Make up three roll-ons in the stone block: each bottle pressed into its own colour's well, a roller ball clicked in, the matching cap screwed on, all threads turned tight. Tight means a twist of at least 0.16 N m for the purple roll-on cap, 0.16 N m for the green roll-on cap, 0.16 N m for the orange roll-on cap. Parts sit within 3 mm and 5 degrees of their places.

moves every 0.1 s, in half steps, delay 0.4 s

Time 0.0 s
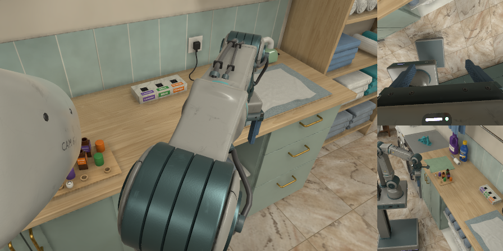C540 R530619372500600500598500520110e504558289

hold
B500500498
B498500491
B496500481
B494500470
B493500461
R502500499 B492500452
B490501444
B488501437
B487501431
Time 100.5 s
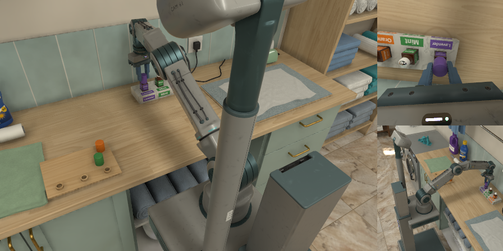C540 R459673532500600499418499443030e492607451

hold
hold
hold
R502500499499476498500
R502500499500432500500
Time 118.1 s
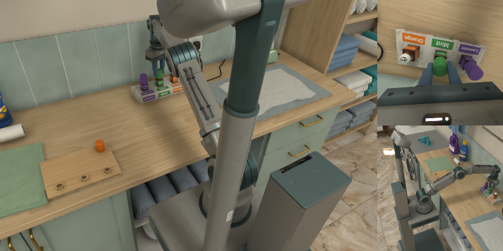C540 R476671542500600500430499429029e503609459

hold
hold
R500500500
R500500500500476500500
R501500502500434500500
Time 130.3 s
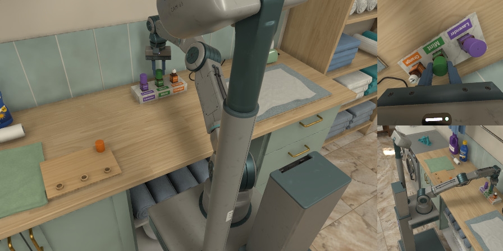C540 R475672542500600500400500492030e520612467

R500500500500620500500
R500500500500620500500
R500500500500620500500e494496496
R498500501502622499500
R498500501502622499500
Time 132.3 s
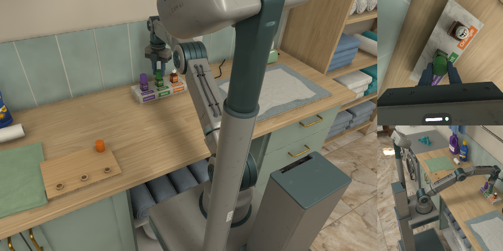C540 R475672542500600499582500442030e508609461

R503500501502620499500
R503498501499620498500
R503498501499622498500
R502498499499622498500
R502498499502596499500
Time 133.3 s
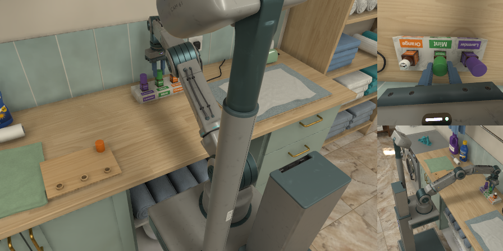C540 R475673542500600500414500448030e502609459

hold
hold
R502498499500500500511
hold
hold
hold
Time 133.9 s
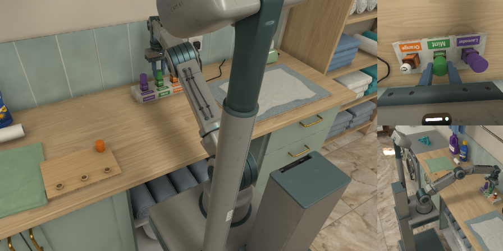C540 R475673542500600499413500450030e502609459

R498500501500476500500
R500500500500432500500
R500500500500398500500
R500500500500384500500
R500500500500382500500
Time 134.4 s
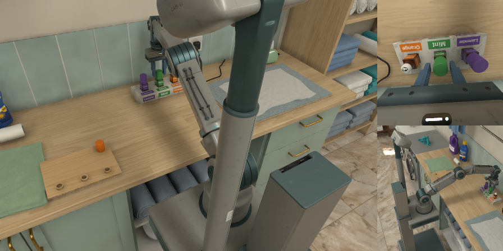C540 R476672542500600499414500450041e503609459

R500500500500382500500
R500500500500382500500
R500500500500384500500
R502500499498384501500
R500500500498382501500
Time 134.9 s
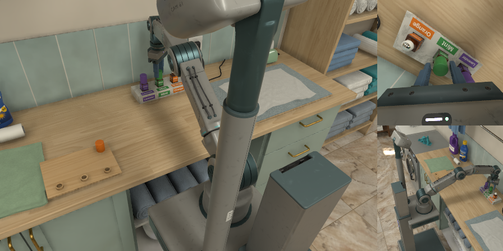C540 R476672542500600500485500401041e506609460

R500500500500382500500
R500500500500382500500
R499500498500384500500
R500502500500384500500
R500500500500384500500
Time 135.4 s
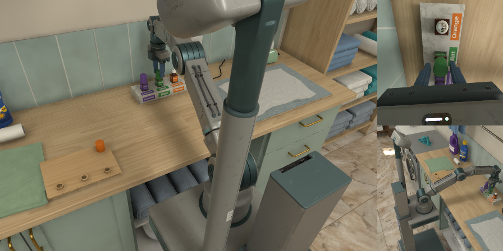C540 R476672542500600499576500435041e509609461

R502500499500382500500
R502500499500406500500
R500500500500450500500
hold
hold
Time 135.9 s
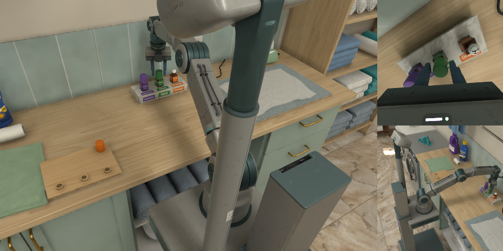C540 R475672542500600499595500530041e512609463

R500500500500500500460
hold
hold
hold
R502500499500524500500
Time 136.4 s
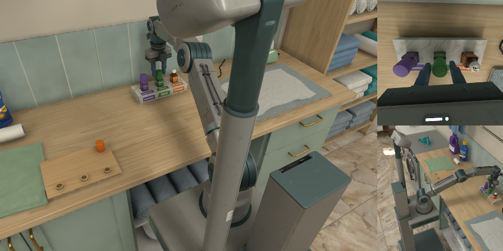C540 R475673542500600499581501559038e512609463

R502500499500568500500
R500500500499602498500
R500500500499616498500
R500500500500618500500
R500500500500618500500e492498496
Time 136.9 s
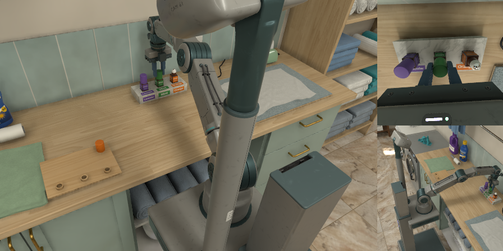C540 R475673542500600500590501543029e512609463

R500500500500618500500
R500500500500618500500
R498500501502616499500
R498498501502616499500
R498498501500612500500
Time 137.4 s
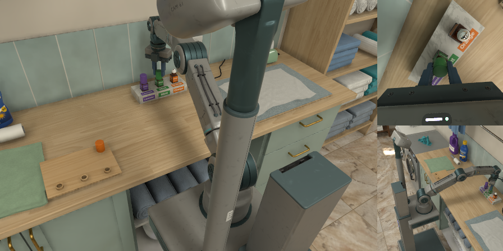C540 R476673542500600499584500446029e509609462

R498498501500604500500
R498498501502594499500
R497498503502584499500
R497498503500574500500
R497498503500564500500
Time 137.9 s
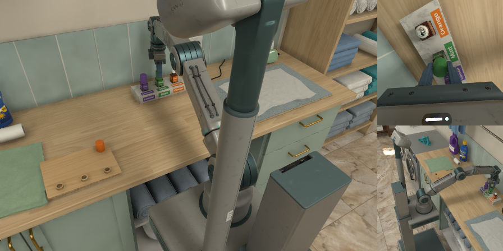C540 R476673542500600499503499400029e506609460

R499498503502548499500
R501498502500526500500
R501498502500510500500
hold
hold
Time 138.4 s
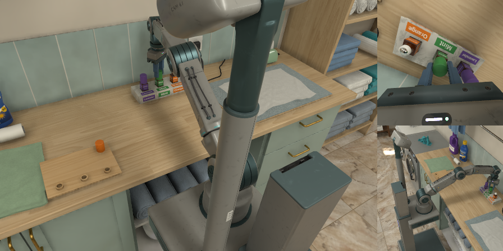C540 R475673542500600499450499414031e504609459

R500498500500502500515
hold
hold
hold
R500498500500498500500
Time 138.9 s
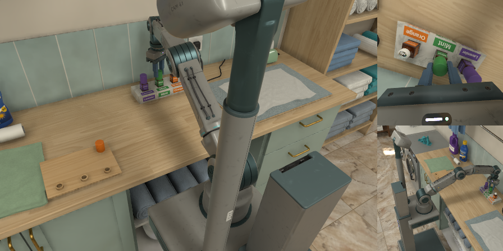C540 R475673542500600499444499417030e503609459

R500482500500484500500
R499462498500468500500
R497442492500452500500
R493436481500442500500
R480456450500428500500
R464482417500416500500
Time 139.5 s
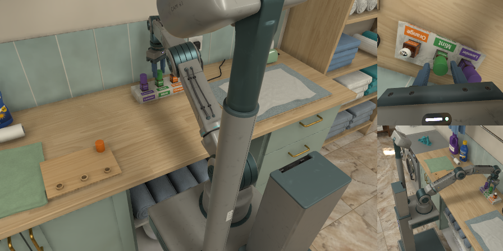C540 R475672542500600499446499416045e504609460

R453504393500408500500e503406425
R450514390500406500500e509420431
R450520390498404501500
R450522390497404499500
R452524390500404500500
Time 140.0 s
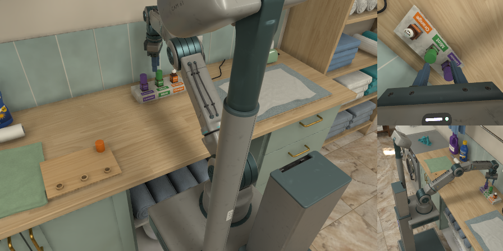C540 R472661533500600500498500400045e504598452

R452524390500404500500
R452522390498404501500
R450522390498402501500
R450522390498402501500
R450522390500404500500
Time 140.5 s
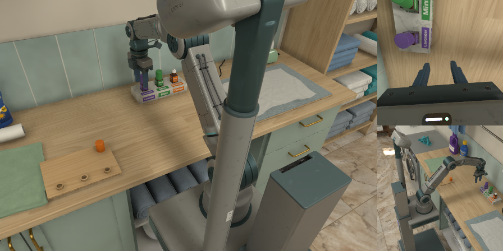C540 R458666503500600500578500438045e507579434

R450522390500404500500
R450524390501404502500
R450524390499404503500e498494488
R452524390498404501500
R453526392500406500500
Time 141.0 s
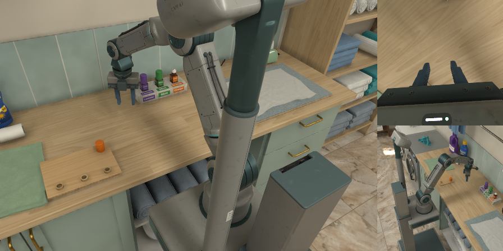C540 R446672475500600500598500517045e507574425

R455526399501412502500
R465524421501430502500
R478520451498454501500
R488512479498478501500
R497506492500492500500
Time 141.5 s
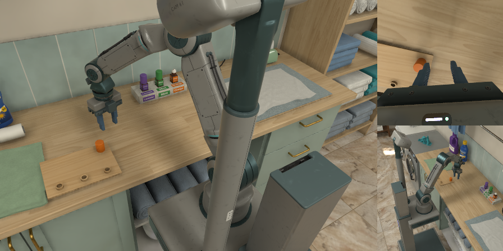C540 R435678450499600499560501580045e505573423

hold
hold
hold
hold
hold
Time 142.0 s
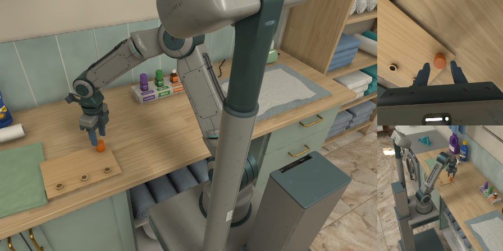C540 R430682439499600499526501596045e502575422

R501500502
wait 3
R500516500
R500530500
R499538498
R497532499
R500522500
R501514502
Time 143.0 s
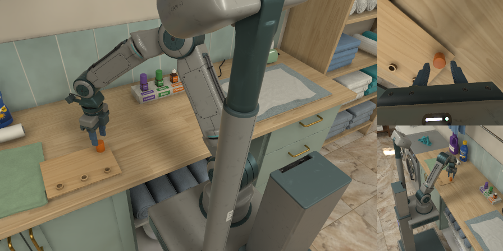C540 R430684439499600499527501596045e501576423

hold
hold
hold
R500500500500500500460
R500500500500500500460
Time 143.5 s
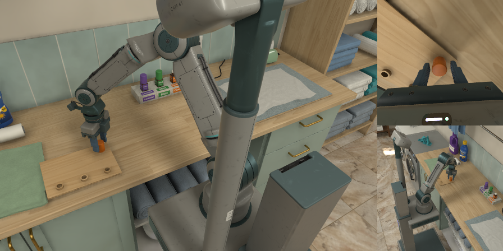C540 R430690439499600499527501596045e499578425

R500500500500500500470
hold
hold
hold
R501482502
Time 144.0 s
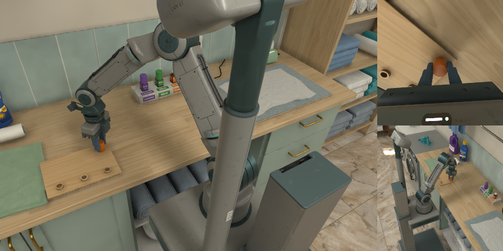C540 R430690439499600499527501596030e499578425

R503466508
R517450530
R533450556
R547456583
R553464596
R555470601
R557474601500500500500
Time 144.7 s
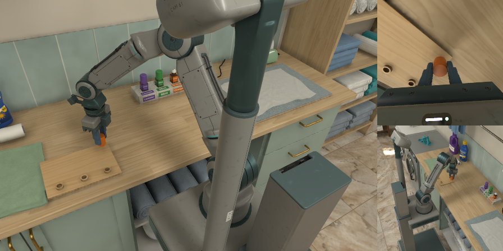C540 R433682444499600499527501596030e504575424

R558474602e539506533
R558476602
R558476602
R558476602
R558476602
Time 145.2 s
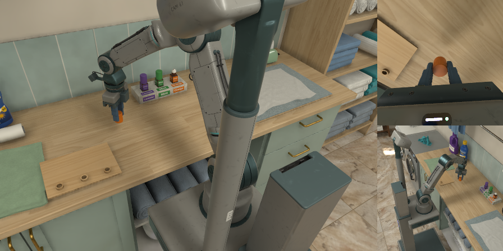C540 R446674469498600499527501596030e514574430

R558476602
R555476601
R555476601
R558476602
R558476602
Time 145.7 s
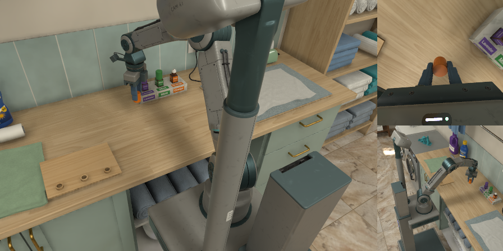C540 R461668495498600499527502596030e521578439

R557476601
R555476601503498501500
R553478596503484501500
R548480587502466499500
R539484569502440499500
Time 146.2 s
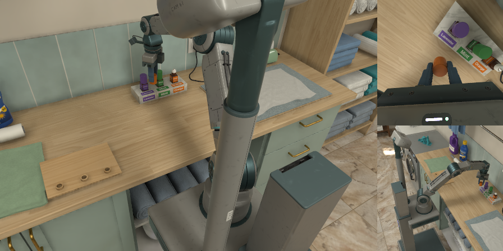C540 R474661520498600499527502596030e525587450

R530490553502418499500
R524492544502404499500
R524494542501400497500
R522498543506398498500
R522502543508398499500
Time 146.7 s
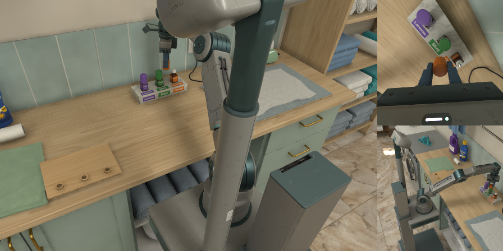C540 R486657540498600499489501599030e525601462

R520512538510398499500
R515526529508402497500
R509534514503410497500
R504532505499426496500
R500520500499454496500
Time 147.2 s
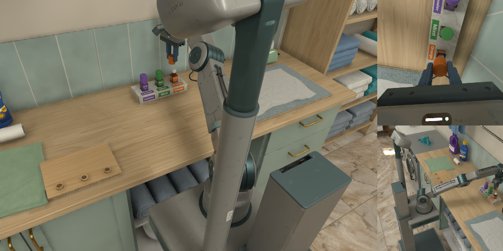C540 R491657551498600503417497555030e522614468

R497508499
hold
hold
hold
R500514500496500499500
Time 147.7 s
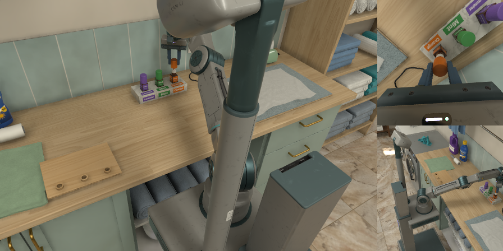C540 R492663553500600503400499507030e523617469

R501528497494500500500
R500538500
R502530499
R501522497
R500518500500508500500
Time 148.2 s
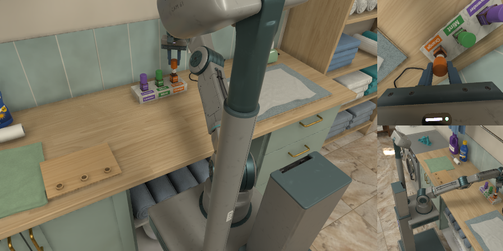C540 R492666552500600500400499506030e522619470

R500514500500544500500
R500514500497584499500
R501514502497610499500
R501508502499614498500e496506501
R500504500502614499500
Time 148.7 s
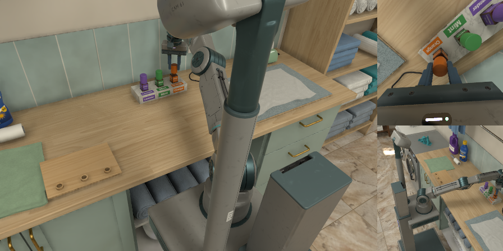C540 R492669552499600501401499510029e524618470

R501504502500616500500
R501504502500616500500
R501504502500616500500
R501504502500614500500
R501504502500614500500
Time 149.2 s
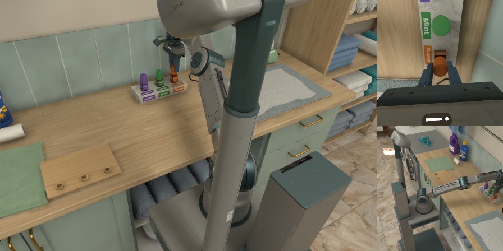C540 R492671552500600500458500591029e523619470

R501504502500616500500
R499504503502616499500
R499504503502616499500
R501504504501614502500
R501504504501614502500
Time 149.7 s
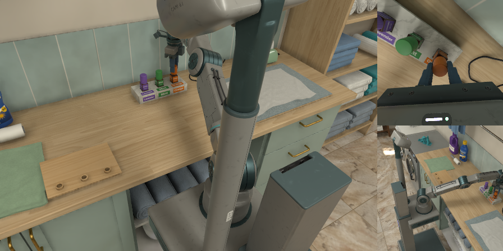C540 R492671552500600499552501585029e521618470

R501504504502616499500
R501504504502616499500
R501504504502616499500
R501504504500614500500
R501504504500614500500
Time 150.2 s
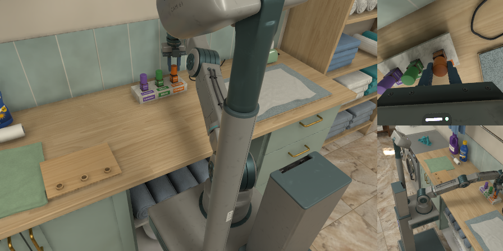C540 R492671552500600499600500503029e520617469

R501504504502616499500
R501504504502616499500
R501504504502616499500
R501504504502614499500
R501504504502614499500
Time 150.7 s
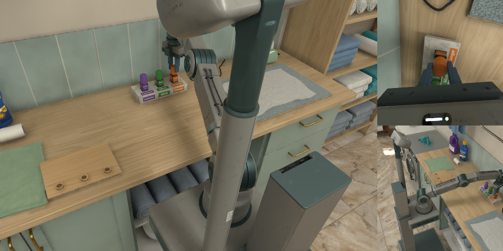C540 R492671552500600499565500424029e518617468

R503504503502616499500e499498498
R503504501502616499500
R503504501502608499500
R503504501500570500500
R503502501500530500500
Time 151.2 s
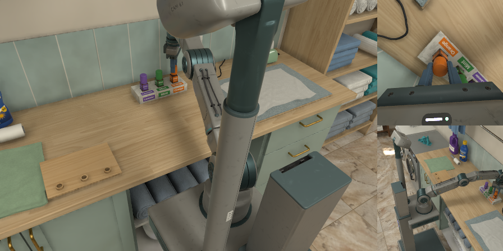C540 R492671552500600500463499407029e516617468

hold
hold
R501502502500500500512
hold
hold
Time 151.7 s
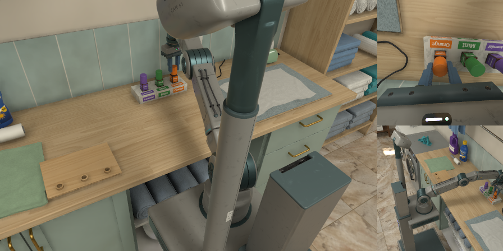C540 R492671552499600500422499437029e516617468

R500500500
R500500500502492499500
R500500500502456499500
R500498500499414498500
R502498499499388498500
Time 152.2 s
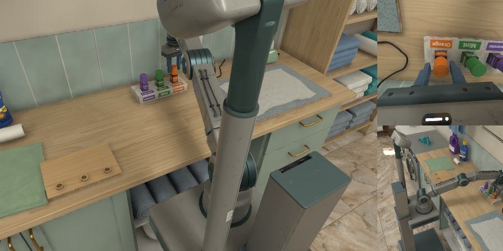C540 R492672552499600500422499437041e516617468

R500500500500384500500
R502500499500384500500
R500498500500384500500
R500500500500382500500
R500500500500382500500
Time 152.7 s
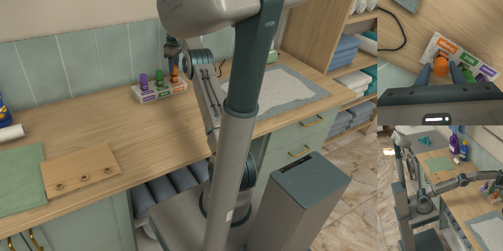C540 R492672552500600500480500402041e517617468

R502500499499382498500
R500500500499384498500
R500500500499384498500
R500498500500384500500
R500500500500384500500
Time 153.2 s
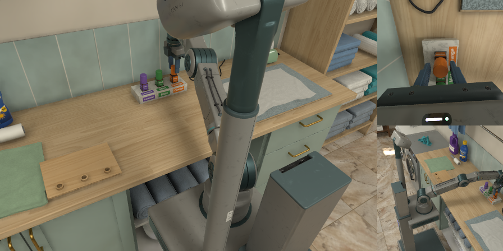C540 R492672552500600500572500431041e518617468

R500500500500384500500
R502500499500382500500
R500498500499382498500
R500500500499382498500
R497500499500384500500e512504504
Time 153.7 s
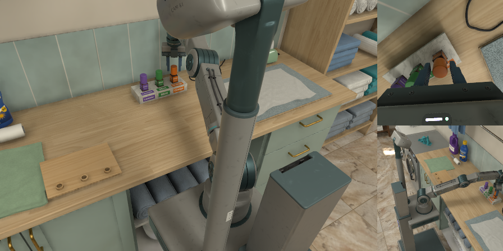C540 R492672552500600500597500524041e520617469

R502500499500384500500
R502498499500384500500
R500500500500384500500
R500500500500384500500
R502500499500382500500
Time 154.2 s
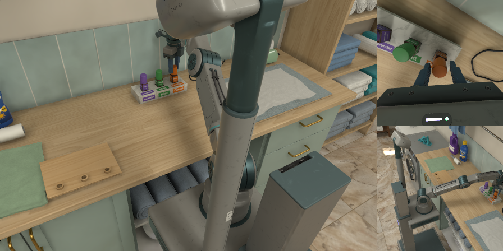C540 R492671552500600500531500595041e522618470

R500500500500382500500
R498500501500384500500
R500500500502384499500
R500498500502382499500
R500498500500390500500
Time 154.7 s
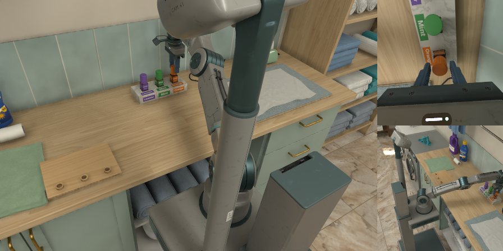C540 R492671552499600500436500576041e523619470

R501500502500428500500
R500502500500470500500
hold
R500498500500500500460
hold
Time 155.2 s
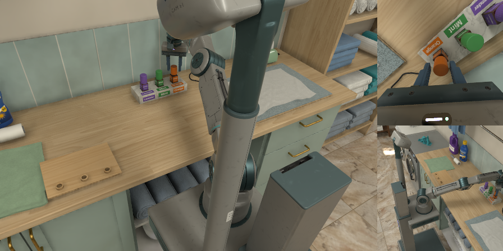C540 R492671552500600500400500497041e524620471

R500500500
hold
R502500499500508500500
R502500499500548500500
R502500499500590500500
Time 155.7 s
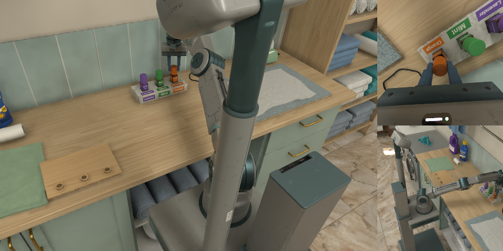C540 R492671552499600500400499494030e524620471

R502500499500616500500
R500500500500620500500
R500500500500620500500
R500500500500620500500e498500501
R500500500500622500500
R501500502500622500500
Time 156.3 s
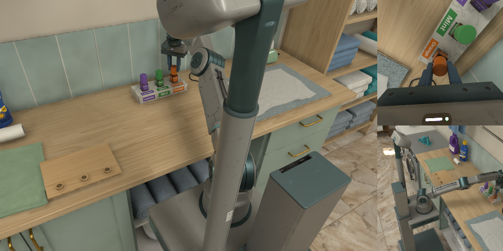C540 R492671552500600500415500553030e523619470

R499500503500620500500
R499500503500620500500
R499500503502620499500
R499500503503622501500
R499500504503622501500
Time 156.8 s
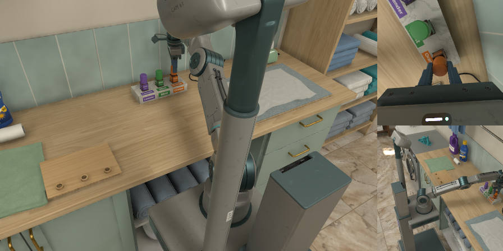C540 R492671552500600499502501600030e522619470

R499500504502622499500
R499500504502620499500
R499500504503620501500
R500500506502620499500
R502500506502622499500
